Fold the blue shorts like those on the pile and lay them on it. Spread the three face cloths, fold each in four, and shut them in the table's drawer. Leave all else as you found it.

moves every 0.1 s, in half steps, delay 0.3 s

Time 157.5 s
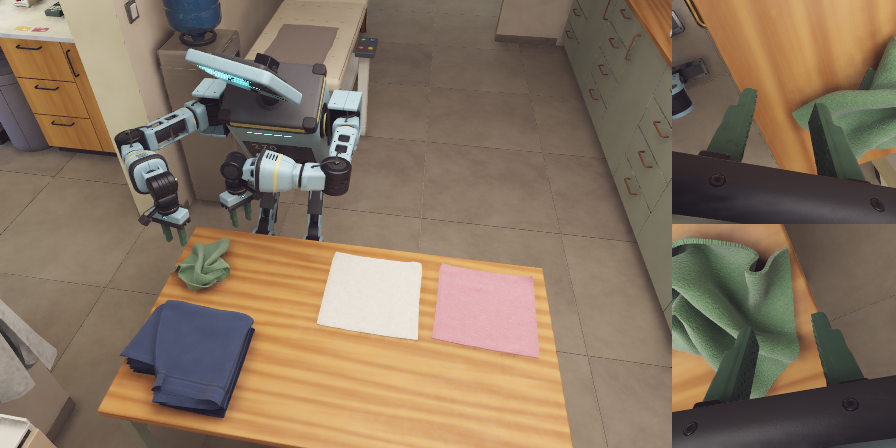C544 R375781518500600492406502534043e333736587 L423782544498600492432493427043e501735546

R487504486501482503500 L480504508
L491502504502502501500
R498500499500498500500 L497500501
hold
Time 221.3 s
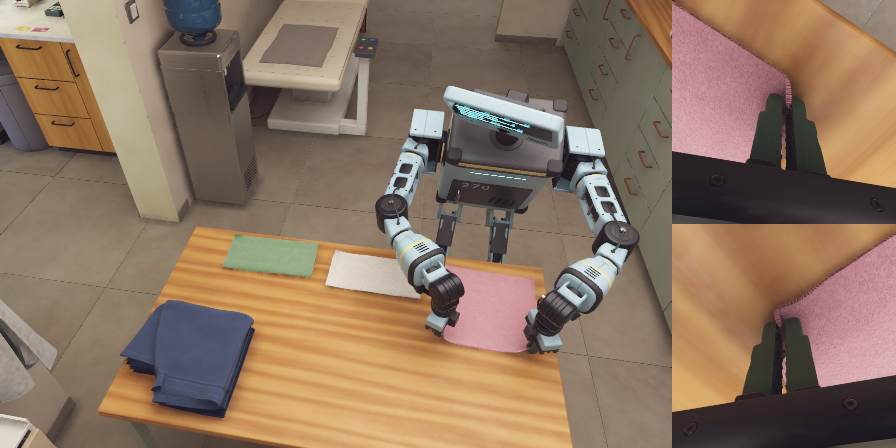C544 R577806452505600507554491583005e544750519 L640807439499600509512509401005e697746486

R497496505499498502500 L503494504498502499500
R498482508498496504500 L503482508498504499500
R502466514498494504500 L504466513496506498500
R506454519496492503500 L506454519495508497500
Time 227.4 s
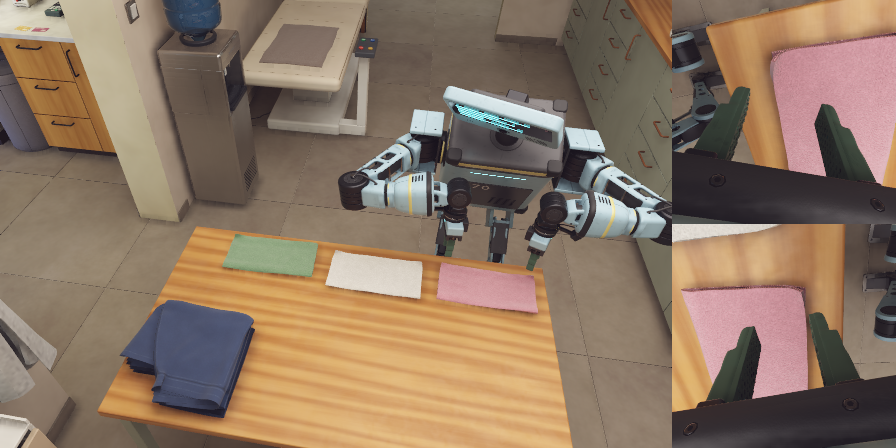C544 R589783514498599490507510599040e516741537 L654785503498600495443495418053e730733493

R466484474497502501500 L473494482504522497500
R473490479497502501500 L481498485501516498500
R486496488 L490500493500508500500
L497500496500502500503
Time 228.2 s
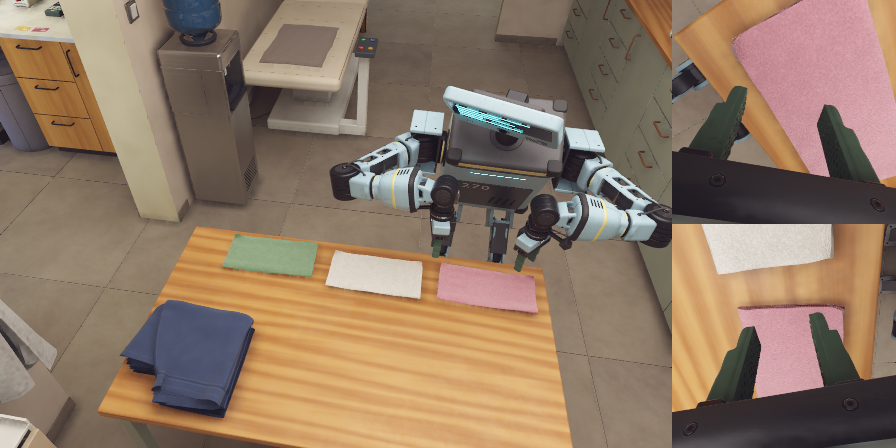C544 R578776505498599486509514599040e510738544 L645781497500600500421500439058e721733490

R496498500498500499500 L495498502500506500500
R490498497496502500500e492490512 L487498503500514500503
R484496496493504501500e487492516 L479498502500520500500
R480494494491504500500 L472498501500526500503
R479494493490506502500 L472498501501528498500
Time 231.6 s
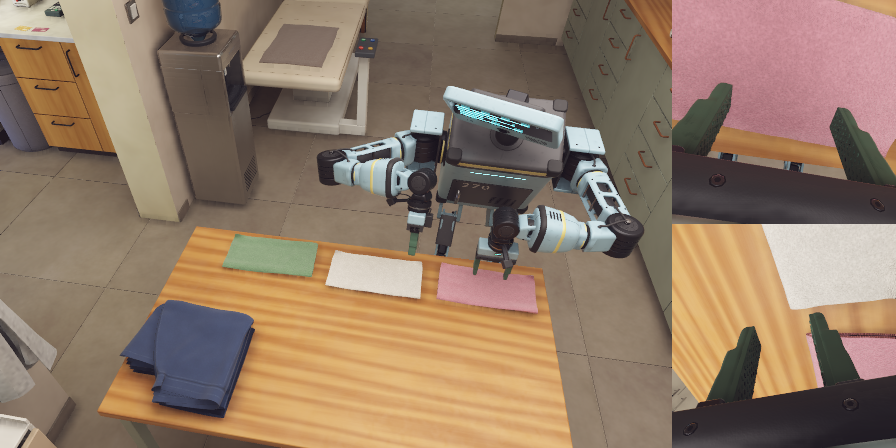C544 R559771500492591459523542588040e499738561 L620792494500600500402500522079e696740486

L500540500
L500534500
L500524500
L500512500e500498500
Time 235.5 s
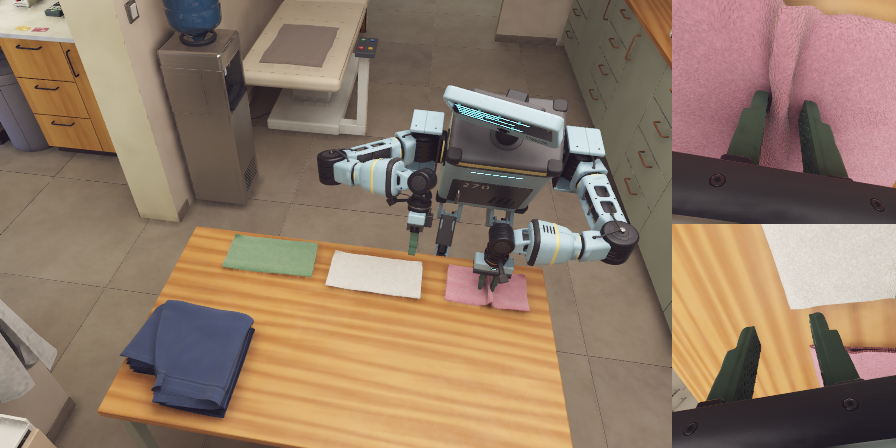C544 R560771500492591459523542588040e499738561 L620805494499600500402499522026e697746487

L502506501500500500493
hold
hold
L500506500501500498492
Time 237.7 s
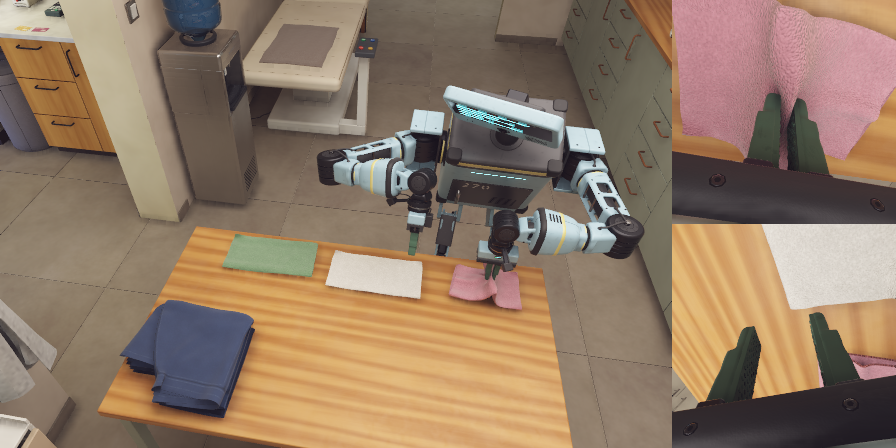C544 R559771500492591459523542588040e499738561 L620793494500600500402500521008e697739486

L509456500
L512454499500498500500
L514456498
L517456498
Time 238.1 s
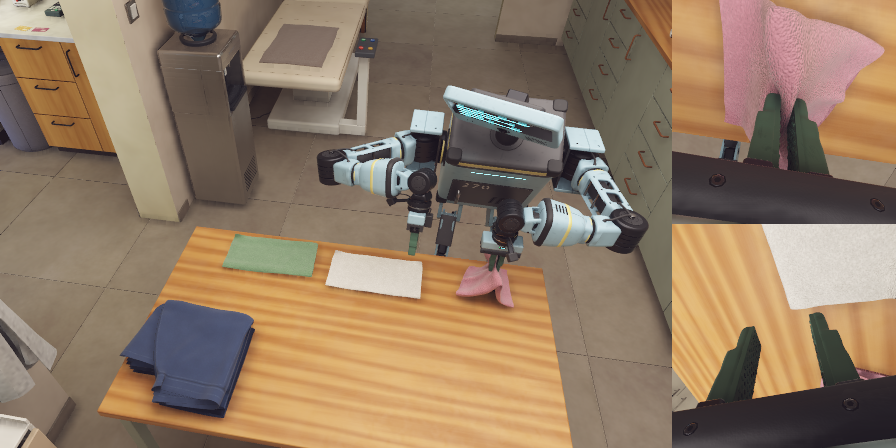C544 R559771500492591459523542588040e499738561 L621783493500600500402500521008e697734487

L517460498
L514466498
L512476499500498500500
L507488499
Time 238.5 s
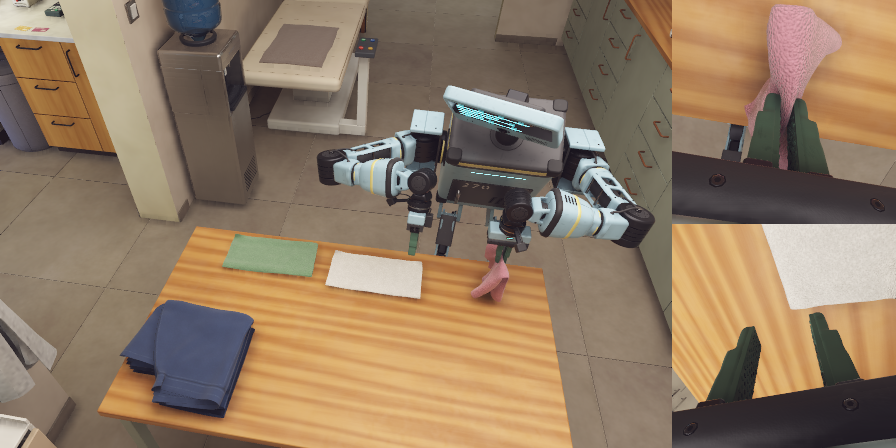C544 R559771500492591459523542588040e499738561 L624772493500600500402500520008e700729487

hold
hold
hold
hold
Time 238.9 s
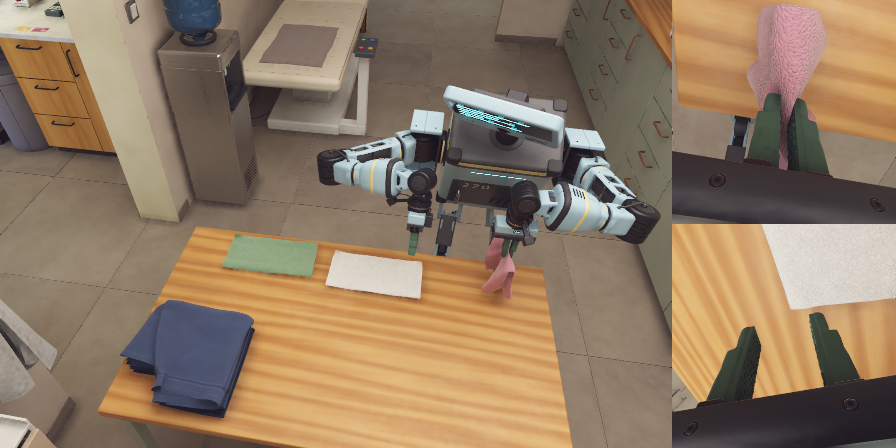C544 R559771500492591459523542588040e499738561 L627766493500600500402500519008e702726488

hold
hold
hold
hold
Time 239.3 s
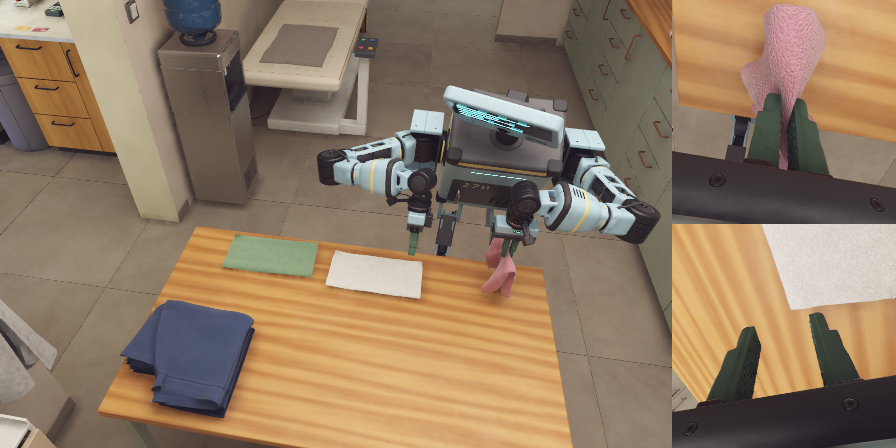C544 R559771500492591459523542588040e499738561 L627766493500600500402500519008e702726488

hold
hold
hold
hold
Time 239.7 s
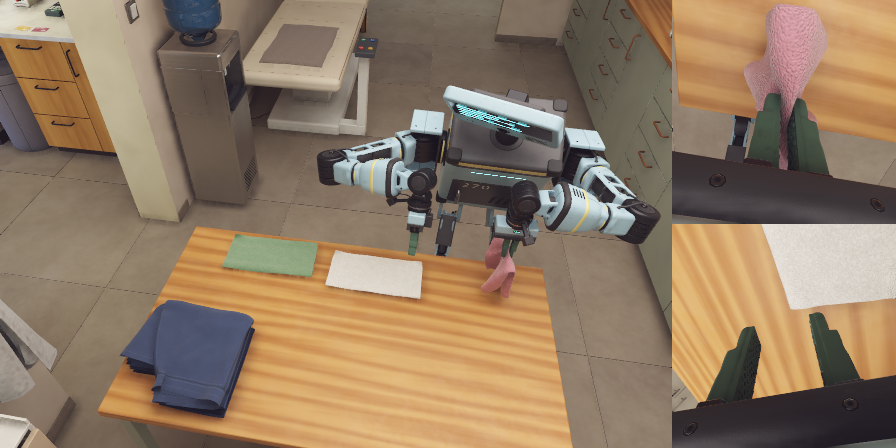C544 R559771500492591459523542588040e499738561 L627766493500600500402500519008e702726488

hold
hold
hold
hold
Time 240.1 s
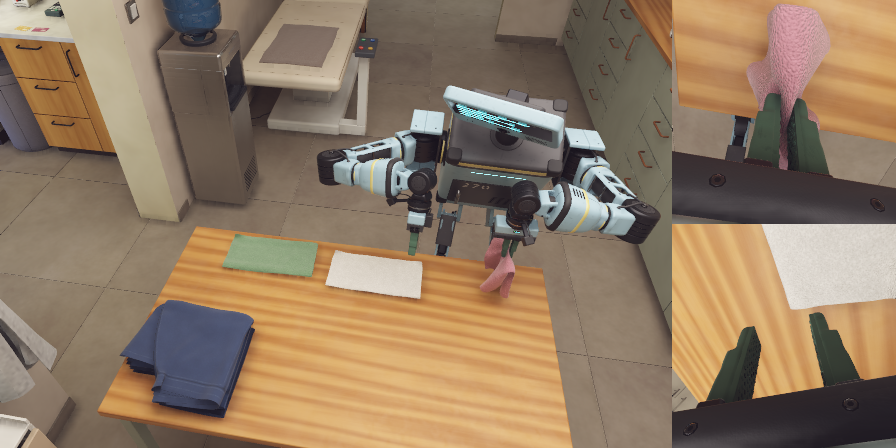C544 R559771500492591459523542588040e499738561 L627766493500600500402500519008e702726488

hold
hold
hold
hold
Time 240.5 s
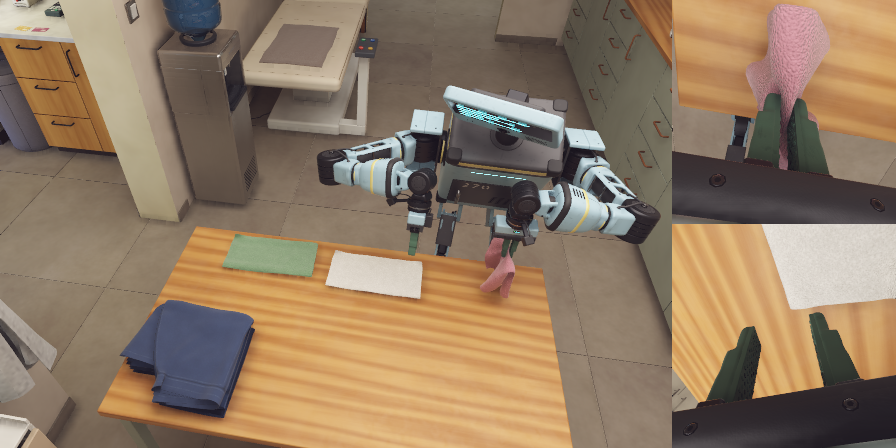C544 R559771500492591459523542588040e499738561 L627766493500600500402500519008e702726488

hold
hold
hold
hold
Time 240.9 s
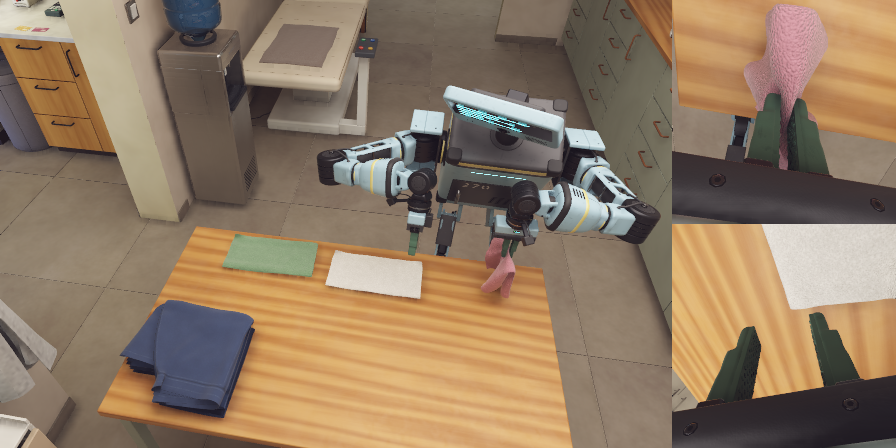C544 R559771500492591459523542588040e499738561 L627766493500600500402500519008e702726488

B499498500
B498496500
B498493500
B497491500
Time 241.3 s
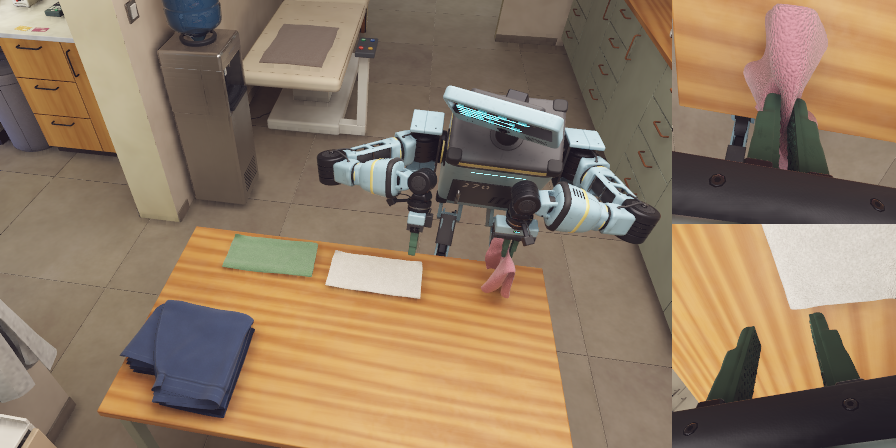C544 R559771500492591459523542588040e499738561 L627766493500600500402500519008e702726488

B496489501
B495487501
B494485501
B494483500
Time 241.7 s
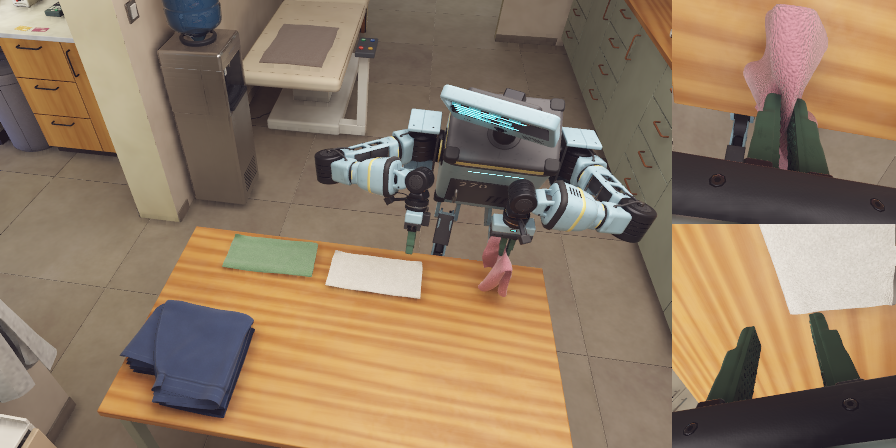C544 R557771502492591459523542588040e497738563 L624766494500600500402500519008e699726489

B493481500
B492479501
B492477501
B491476501
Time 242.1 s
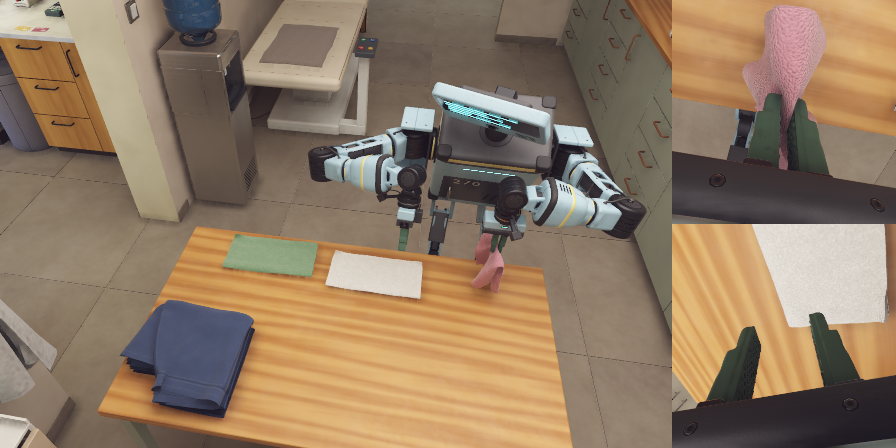C544 R552771505492591459523542588040e491738566 L620766497500600500402500519008e694726493

B490474501
B490472501
B489470501
B488469501
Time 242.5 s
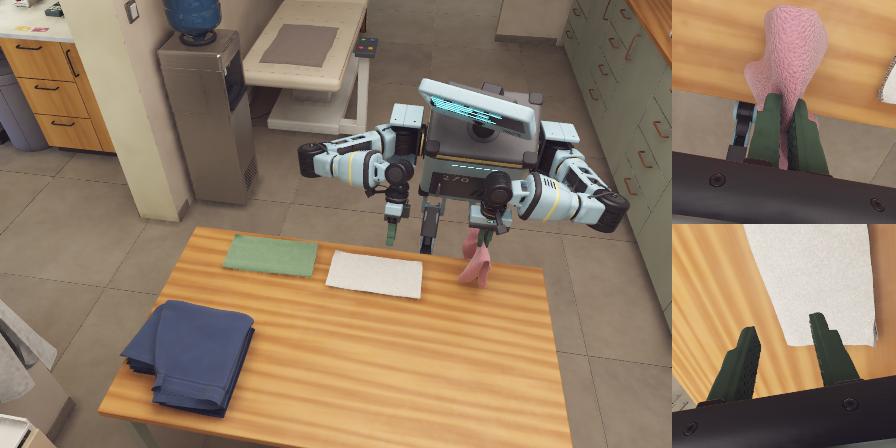C544 R543771511492591459522542588040e482738571 L610766503500600500402500519008e685726499

B488467501
B488466502
B487466502
B486465501
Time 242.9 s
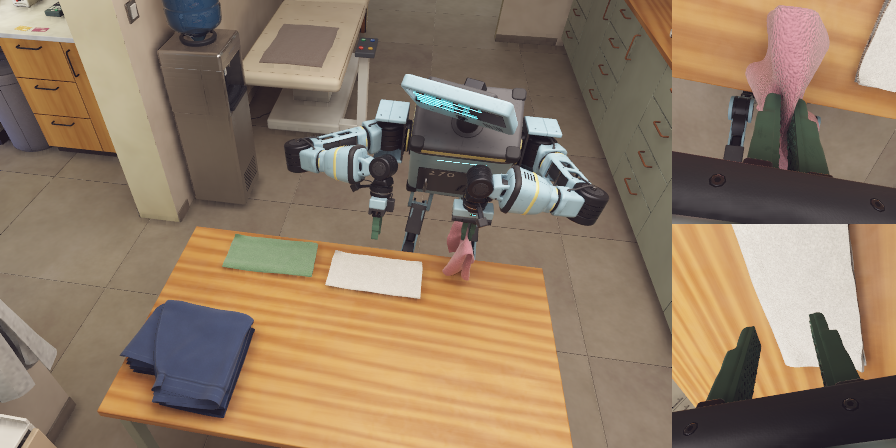C544 R531771518492591459522542588040e471738578 L599766511500600500402500519008e674726506

B486463501
B486462501
B486462502
B486462502
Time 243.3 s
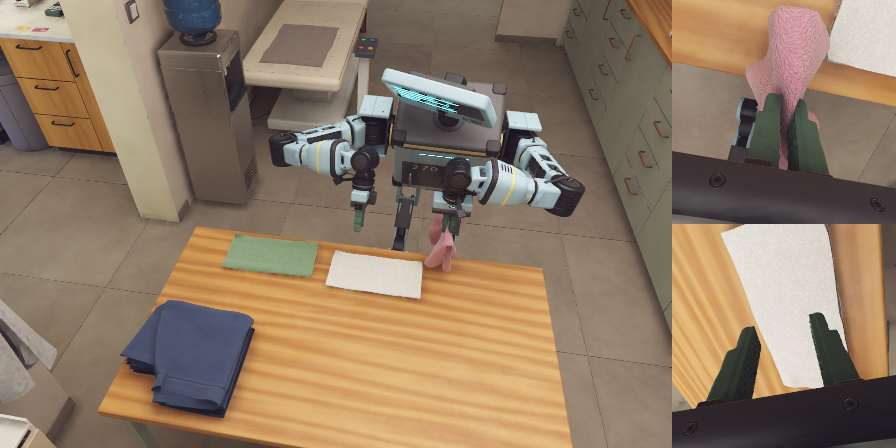C544 R518771526492591459522542588040e457738586 L586766519500600500402500518008e660726515

B486461501
B485460501
B485460502
B485460502
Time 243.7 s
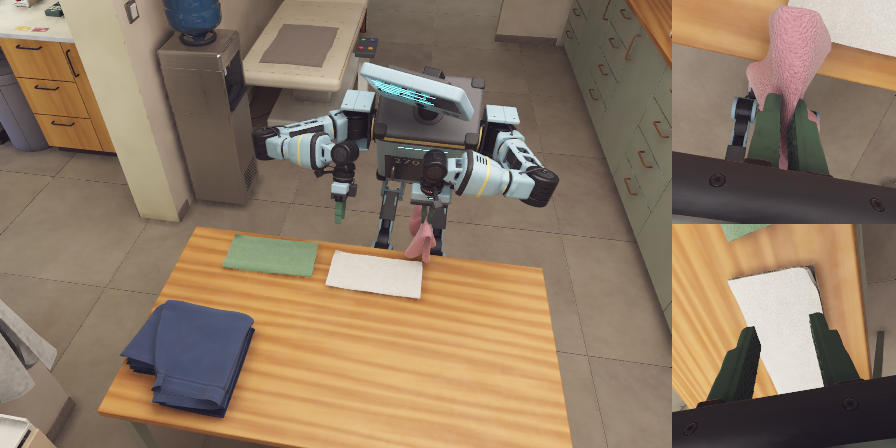C544 R503771535493591459521542588040e442738595 L571766529500600500402500518008e646726525

B485461501
B486461501
B486461502
B486461502
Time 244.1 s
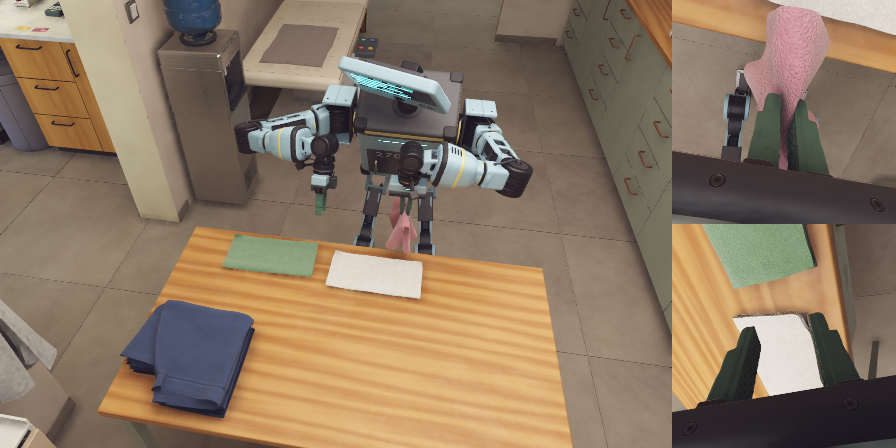C544 R487771545493591459521542588040e426738604 L555766539500600500401500517008e630726535

B485461501
B486462501
B486463502
B487464502
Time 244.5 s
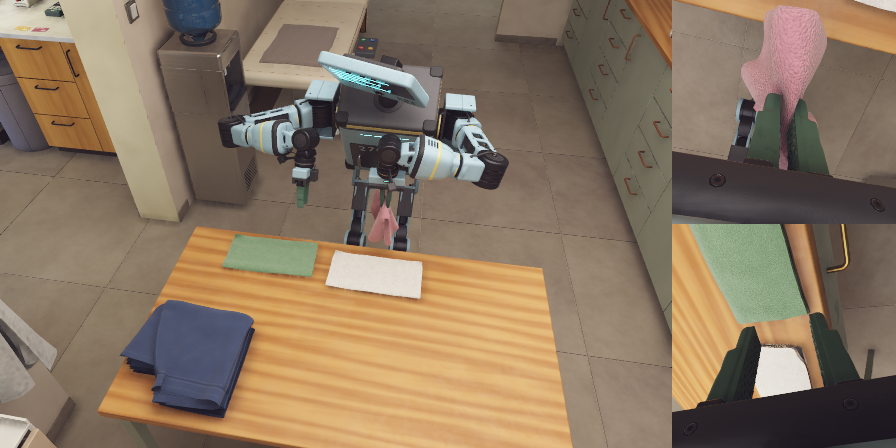C544 R474771553493591459521542589040e410738613 L542766547500600500401500517008e615726545

B487465501
B487466501
B488467501
B489469501
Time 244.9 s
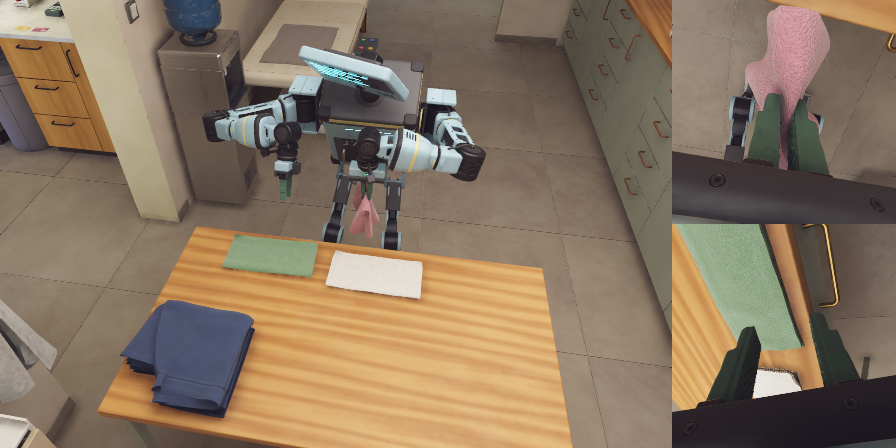C544 R457771563493591459520542589040e395738622 L525766557500600500401500516008e600726555

B489471501
B489472501
B490473501
B491475501
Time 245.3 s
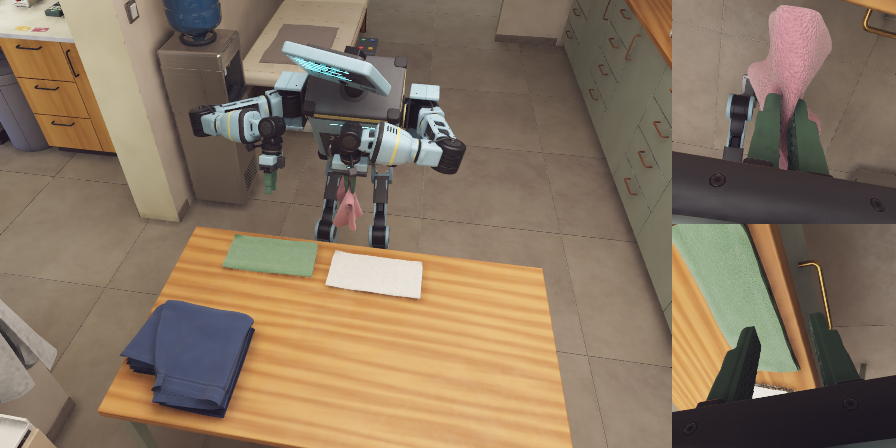C544 R444771570493591459520542589040e382738629 L512766565500600500401500516008e587726563

B491477501
B492479501
B493481501
B494483501
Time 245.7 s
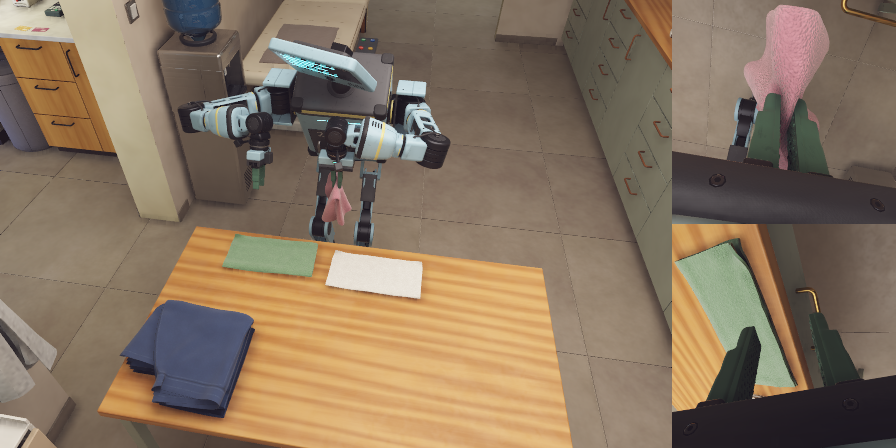C544 R434771577493591459520542589040e371738635 L501766572500600500401500516008e577726569

B494485501
B495487500
B496489500
B497491500
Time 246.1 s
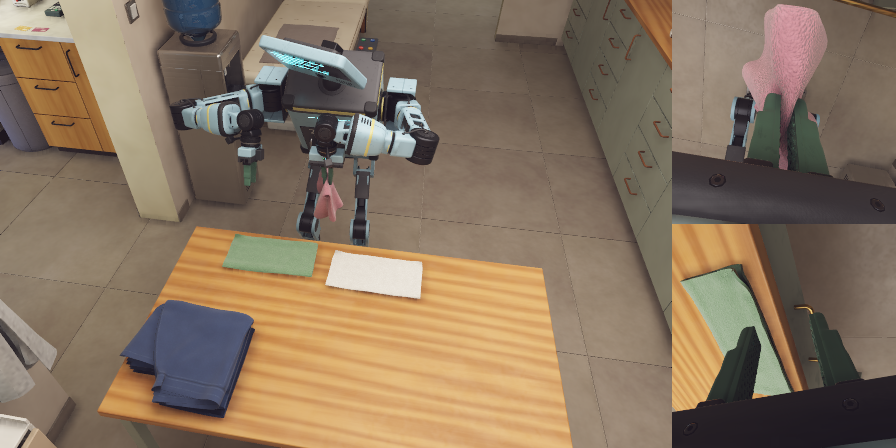C544 R426771581494591459519542589040e363738639 L494766576500600500401500516008e569726574

B497493500
B498495500
hold
hold
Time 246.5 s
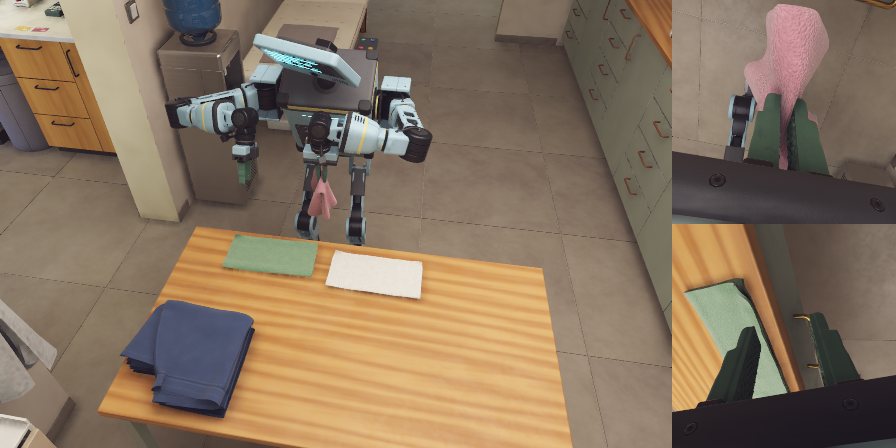C544 R421771584494591459519542589040e359738642 L489766579500600500401500515008e564726577

hold
hold
hold
hold
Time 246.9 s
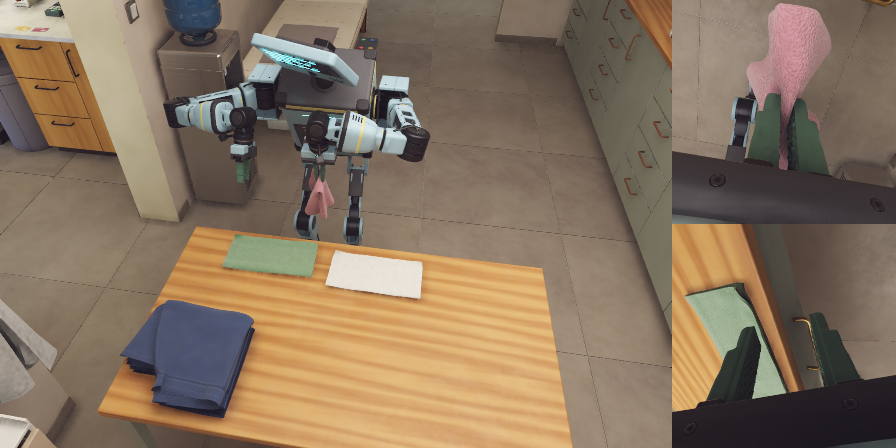C544 R420771584494591459519542589040e358738643 L488766580500600500401500515008e563726578

hold
R510508498497500501500 L516500495e516488504
R522516496497500501497 L535500489e540476509
R535524493495498502500 L555498481e555488511
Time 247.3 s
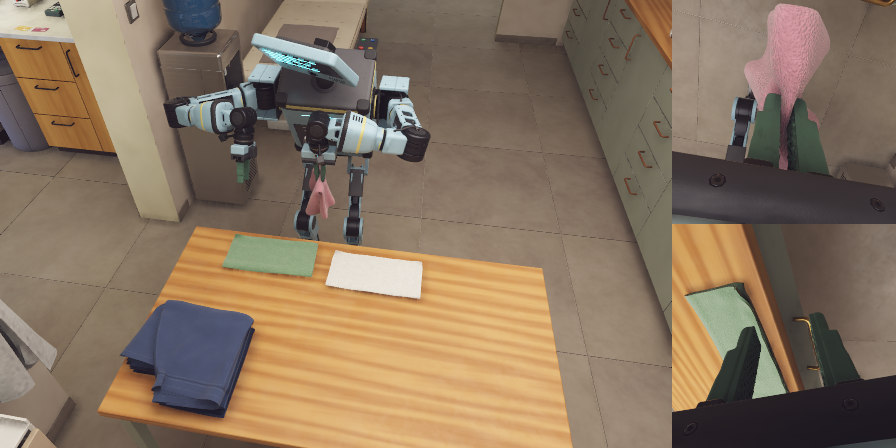C544 R420771584493591459519542589040e358738643 L488766580500600500401500515008e563726578

R542532493492498503500 L567498476e562502512
R545536492492498503500 L571498476e567508514
R545538492492498503500 L570500478e563506517
R545538492492498503500 L566498478
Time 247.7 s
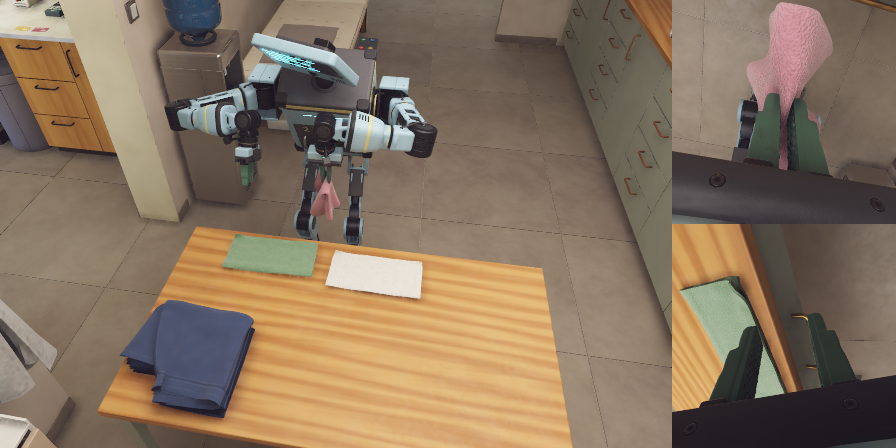C544 R425774584493590457518544588037e360739639 L495766577500600499401500515008e571724579

R545540492492498503497 L563498478501500498500
R544544493492498503500 L563502478
R542542493492498503500 L560500479500500500500
R541544490492498503500 L559498481
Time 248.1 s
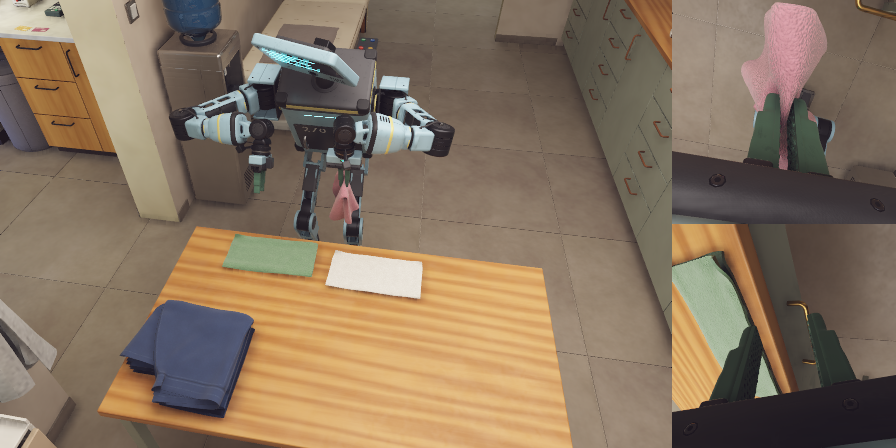C544 R433781582492587451516549585037e366743630 L508766573500600499401500515008e585725583

R539546486493500501500 L557498482
R539548482493500501500 L554500483
R537548476493500501497 L552500482
R535550471493500501500 L552500482
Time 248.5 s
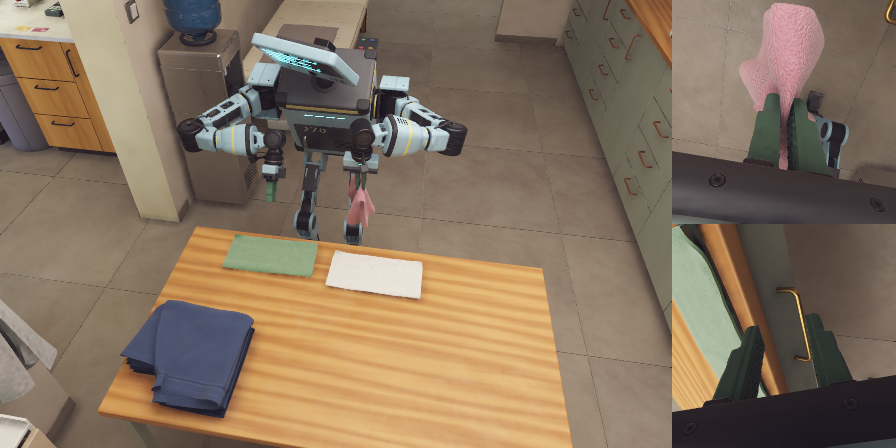C544 R444792580491583445514555582034e373750622 L524766568500600500401500516008e596728587

R535552466493500501500 L551500484e533500524
R534554464493500501500 L549500485
R533554463493500501500 L543498486
R525544470495500502500e530518486 L533500488
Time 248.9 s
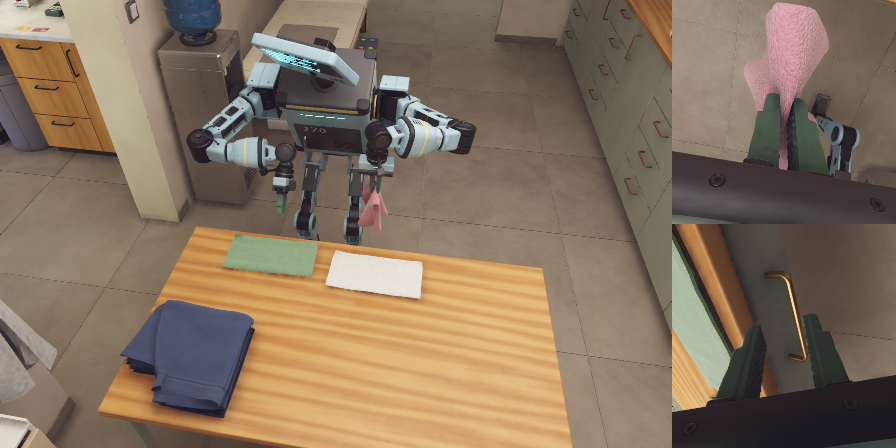C544 R453803575490580441514560579031e381758617 L536766564500600500401500516008e604730592

R518530478496500500500 L524500492
R508516488 L513500497
hold
hold
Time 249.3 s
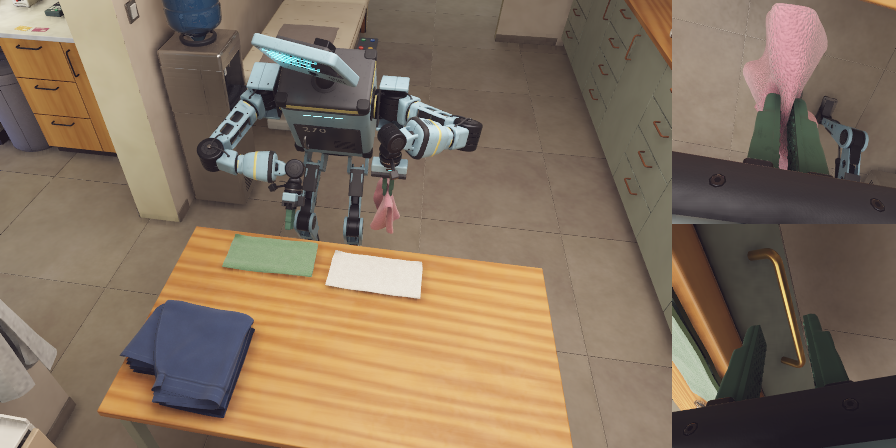C544 R459814567489577437513563576031e389764613 L545766560500600500401500516008e610730597

hold
L500500500502500501500
hold
R503500499 L500500500500500500500
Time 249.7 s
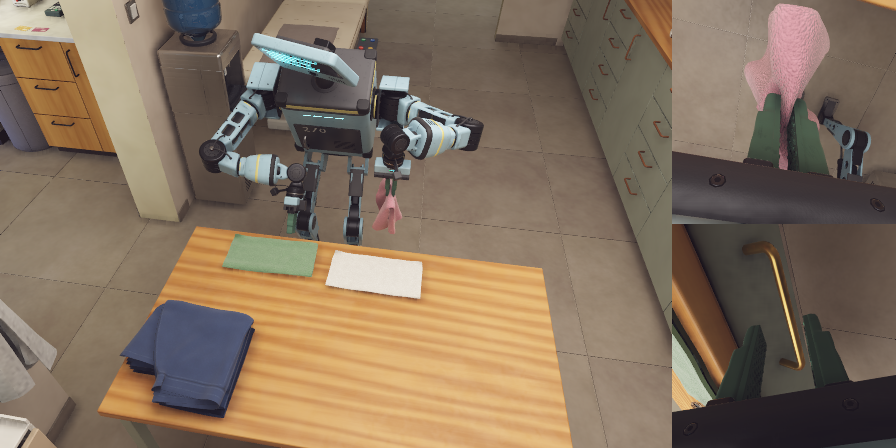C544 R460817566489577437513564575031e391765613 L547766560500600499401500516008e611730597

hold
hold
hold
hold
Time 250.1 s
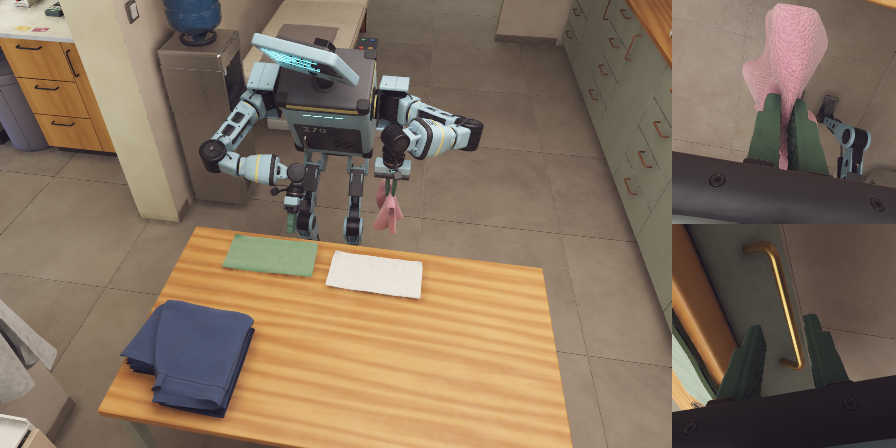C544 R461816566489577437513564575031e391765613 L547766560500600500401500516008e611730597

hold
hold
hold
hold
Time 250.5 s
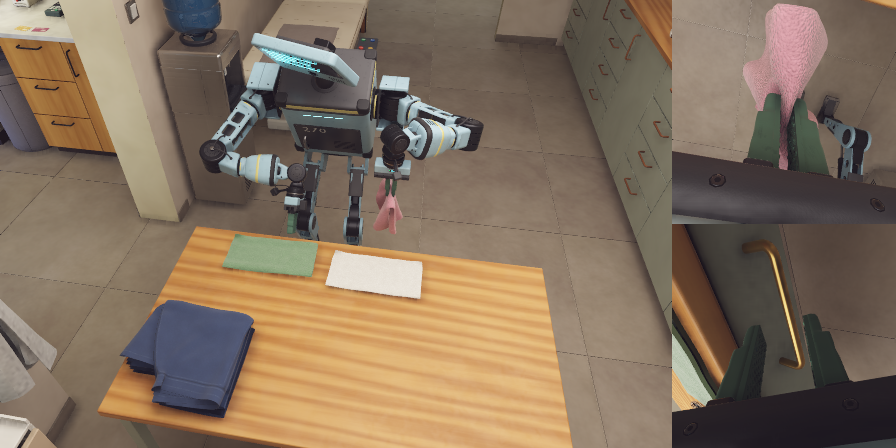C544 R461816566489577437513564575031e391765613 L547766560500600500401500516008e611730597

hold
hold
hold
hold
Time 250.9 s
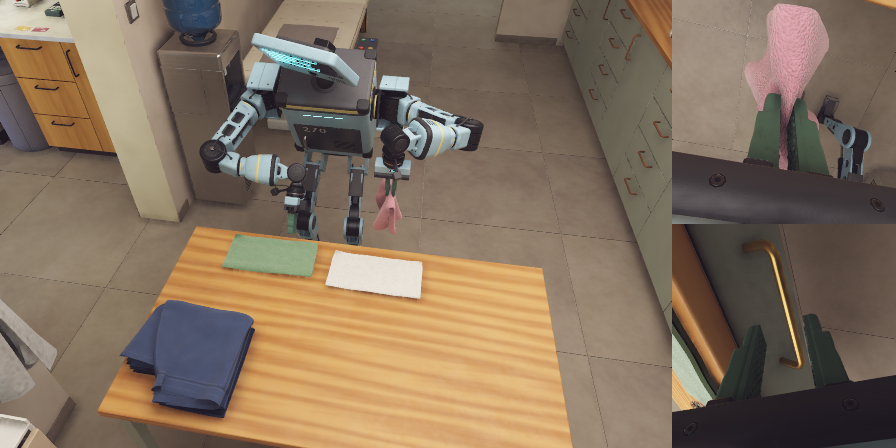C544 R461816566489577437513564575031e391765613 L547766560500600500401500516008e611730597

hold
hold
hold
hold
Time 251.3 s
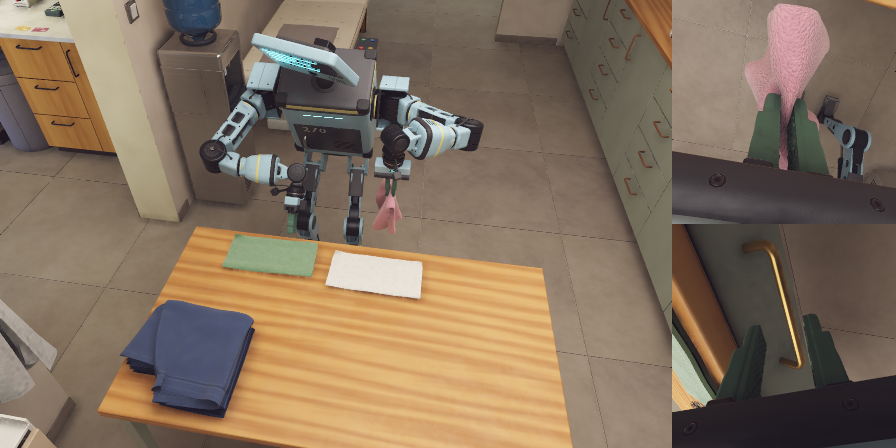C544 R461816566489577437513564575031e391765613 L547766560500600500401500516008e611730597

R500506496
R498512490502500501500
R498520483504500500500
R496526478504500500497
R496528478503500499500
